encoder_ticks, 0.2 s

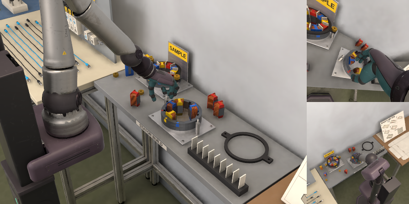R joints -45 14 -47 135 158 1 -141, 437 -6 973, 0 0 -100, 97 -26 0, 49, tips 15 15 124, 24 79 125, 6 79 125, -10 41 66, -21 39 59. Torso joints 707. Base. Camera -268 -969 1806, 46 67 -58, 81 -58 -2
1531,2211,1512,3582,3851,2055,447,49,15,15,124,24,79,125,6,79,125,-10,41,66,-21,39,59,707,0,0,2048

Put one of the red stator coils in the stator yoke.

1401,2241,1411,3580,3888,2034,490,49,15,14,124,24,80,125,7,80,125,-10,41,65,-21,40,59,707,0,0,2048
